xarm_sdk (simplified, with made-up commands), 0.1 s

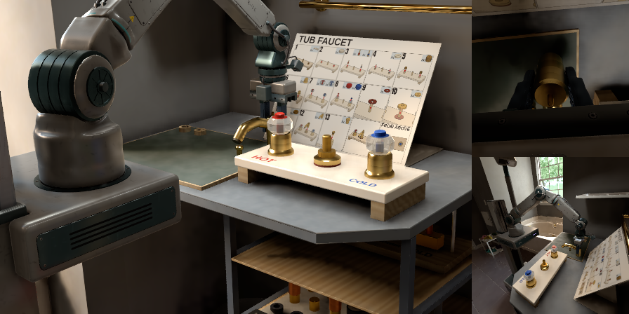R 673 87 64, 0 0 -100, 1 -100 0, 38. Base. Camera -558 -961 496, 69 66 -30, 68 -73 -4
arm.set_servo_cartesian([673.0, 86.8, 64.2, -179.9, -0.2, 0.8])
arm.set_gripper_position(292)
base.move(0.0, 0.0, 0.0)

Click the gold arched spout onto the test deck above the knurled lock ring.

arm.set_servo_cartesian([671.8, 85.1, 99.1, -179.8, 0.0, 0.8])
arm.set_gripper_position(2)
